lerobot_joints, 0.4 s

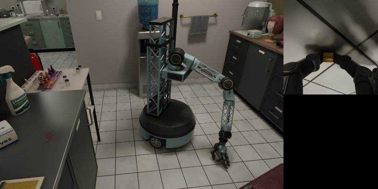R joints -12 110 -26 70 64 14 -28, 589 -161 25, -6 -24 -97, 96 -29 2, 9, tips 0 -24 176, 30 108 170, 0 9 175, -30 111 168. Torso joints 281. Base. Camera 602 -1604 1486, -43 75 -50, 87 49 -2
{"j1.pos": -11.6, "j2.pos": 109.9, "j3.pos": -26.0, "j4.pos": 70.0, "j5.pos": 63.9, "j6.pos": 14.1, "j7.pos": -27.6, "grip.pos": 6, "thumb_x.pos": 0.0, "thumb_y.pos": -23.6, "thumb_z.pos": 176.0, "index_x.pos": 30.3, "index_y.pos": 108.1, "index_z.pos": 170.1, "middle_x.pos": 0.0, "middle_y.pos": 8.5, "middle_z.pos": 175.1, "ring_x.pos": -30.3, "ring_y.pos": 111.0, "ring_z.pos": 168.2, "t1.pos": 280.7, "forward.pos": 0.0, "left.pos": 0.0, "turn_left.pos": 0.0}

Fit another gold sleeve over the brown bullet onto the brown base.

{"j1.pos": -11.0, "j2.pos": 109.9, "j3.pos": -25.2, "j4.pos": 69.8, "j5.pos": 64.3, "j6.pos": 12.0, "j7.pos": -28.5, "grip.pos": 0, "thumb_x.pos": 0.0, "thumb_y.pos": -12.9, "thumb_z.pos": 173.4, "index_x.pos": 30.3, "index_y.pos": 100.8, "index_z.pos": 174.0, "middle_x.pos": 0.0, "middle_y.pos": 5.2, "middle_z.pos": 173.9, "ring_x.pos": -30.3, "ring_y.pos": 100.8, "ring_z.pos": 174.2, "t1.pos": 280.2, "forward.pos": 0.1, "left.pos": 0.0, "turn_left.pos": 0.0}
